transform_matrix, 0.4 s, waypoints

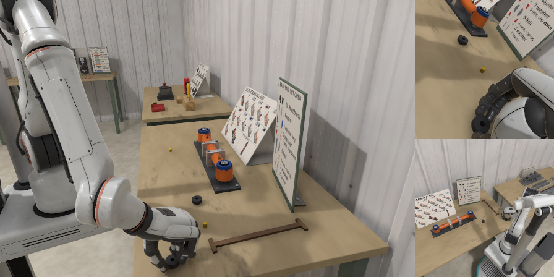R 299 -282 23, 0 0 -100, 95 32 0, 26, tips 22 42 176, 34 91 178, 8 90 178, -14 59 80, -31 59 72. Base. Camera 201 -772 549, 36 85 -38, 92 -40 -3
matrix: -0.322 0.947 -0.002 0.299 0.947 0.322 0.005 -0.282 0.005 -0.001 -1.000 0.023; gripper: 0.026; thumb: 0.022 0.042 0.176; index: 0.034 0.091 0.178; middle: 0.008 0.090 0.178; ring: -0.014 0.059 0.080; little: -0.031 0.059 0.072
base: 0.000 0.000 0.000

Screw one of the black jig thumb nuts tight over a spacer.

matrix: -0.312 0.950 -0.003 0.303 0.950 0.312 0.005 -0.279 0.006 -0.001 -1.000 0.050; gripper: 0.012; thumb: 0.023 0.060 0.172; index: 0.033 0.082 0.176; middle: 0.009 0.082 0.175; ring: -0.015 0.062 0.079; little: -0.030 0.059 0.072
